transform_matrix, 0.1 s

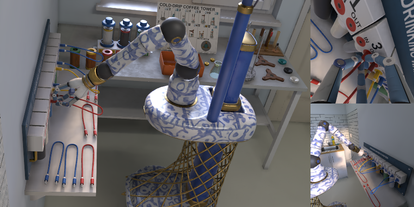R 612 121 190, 75 0 -66, 33 -86 38, 8, tips 0 -11 147, 14 7 143, -9 1 147. Base. Camera 509 1518 1253, -17 -79 -59, -98 11 14
matrix: 0.569 0.330 0.753 0.612 0.505 -0.863 -0.003 0.121 0.649 0.382 -0.658 0.190; gripper: 0.008; thumb: 0.000 -0.011 0.147; index: 0.014 0.007 0.143; middle: -0.009 0.001 0.147
base: 0.000 0.000 0.000

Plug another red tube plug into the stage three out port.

matrix: 0.577 0.329 0.747 0.625 0.501 -0.865 -0.006 0.119 0.645 0.378 -0.665 0.185; gripper: 0.010; thumb: 0.000 0.011 0.135; index: -0.007 -0.004 0.132; middle: 0.018 -0.010 0.128
